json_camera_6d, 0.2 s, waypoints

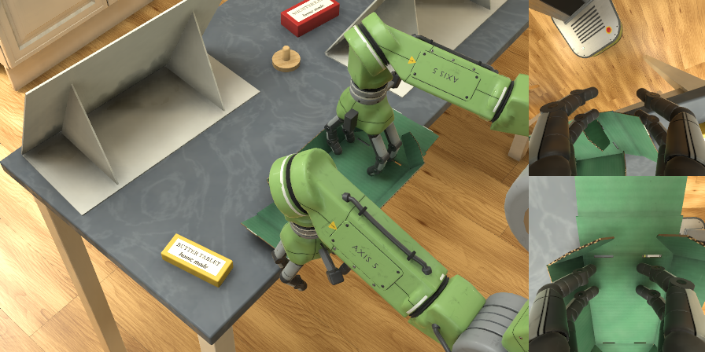R 171 -42 1299, 2 63 78, 75 50 -43, 56, tips 19 -36 146, 18 36 147, -18 37 147, -18 -36 147. L 85 141 1137, 13 52 84, -94 35 -7, 53, tips 18 35 147, 18 -34 146, -18 -35 146, -18 36 147. Base. Camera 1008, -3 -63 -78
{"right": {"position": [0.171, -0.042, 1.299], "rotation": [0.658, -0.596, 0.460, 0.752, 0.501, -0.427], "gripper": 0.056, "thumb": [0.019, -0.036, 0.146], "index": [0.018, 0.036, 0.147], "middle": [-0.018, 0.037, 0.147], "ring": [-0.018, -0.036, 0.147]}, "left": {"position": [0.085, 0.141, 1.137], "rotation": [0.329, 0.779, -0.534, -0.936, 0.346, -0.071], "gripper": 0.053, "thumb": [0.018, 0.035, 0.147], "index": [0.018, -0.034, 0.146], "middle": [-0.018, -0.035, 0.146], "ring": [-0.018, 0.036, 0.147]}, "base": [0.000, 0.000, 0.000]}

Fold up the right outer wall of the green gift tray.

{"right": {"position": [0.174, -0.036, 1.305], "rotation": [0.660, -0.594, 0.460, 0.751, 0.501, -0.430], "gripper": 0.062, "thumb": [0.019, -0.037, 0.146], "index": [0.018, 0.042, 0.148], "middle": [-0.018, 0.035, 0.147], "ring": [-0.018, -0.036, 0.148]}, "left": {"position": [0.085, 0.114, 1.126], "rotation": [0.306, 0.785, -0.539, -0.944, 0.324, -0.064], "gripper": 0.053, "thumb": [0.018, 0.035, 0.147], "index": [0.018, -0.035, 0.147], "middle": [-0.018, -0.035, 0.146], "ring": [-0.018, 0.035, 0.147]}, "base": [0.000, 0.000, 0.000]}
